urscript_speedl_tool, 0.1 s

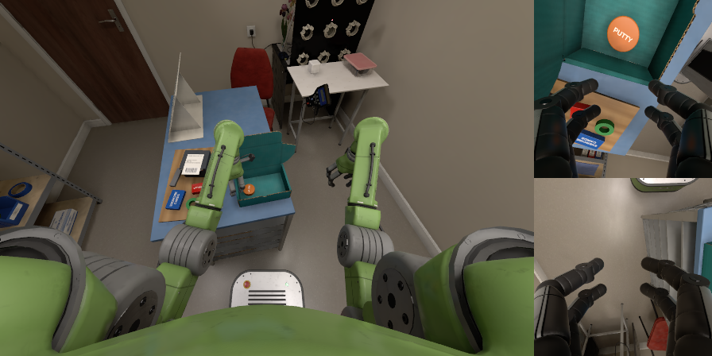R 287 597 372, 0 100 0, -100 0 0, 43, tips 18 -30 146, 18 30 146, -18 30 146, -18 -30 146. L -137 609 363, -11 99 -5, 47 0 -88, 59, tips 19 37 147, 18 -38 147, -18 -37 146, -18 37 146. Base. Head 0 57. Camera 1567, 0 84 54, 100 0 0

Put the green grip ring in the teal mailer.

speedl(in_tool([0.000, 0.000, 0.000, 0.00, 0.00, 0.00]), a=5) # right
rq_move(167) # right
set_thumb([0.000, 0.000, 0.000]) # right
set_index([0.000, 0.000, 0.000]) # right
set_middle([0.000, 0.000, 0.000]) # right
set_ring([0.000, 0.000, 0.000]) # right
speedl(in_tool([0.000, 0.000, 0.000, 0.00, 0.00, 0.00]), a=5) # left
rq_move(134) # left
set_thumb([0.000, 0.000, 0.000]) # left
set_index([0.000, 0.000, 0.000]) # left
set_middle([0.000, 0.000, 0.000]) # left
set_ring([0.000, 0.000, 0.000]) # left
set_base([0.024, -0.130, 0.50])
set_head([0.00, 0.00])
